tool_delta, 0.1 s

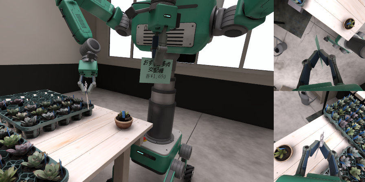R -188 160 577, 12 76 -64, -98 1 -18, 3. L 58 17 427, 0 100 0, -24 0 97, 1. Camera 344, 2 24 97, 100 -7 0

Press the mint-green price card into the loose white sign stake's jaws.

R507498498520510479497 L500500500500500500499
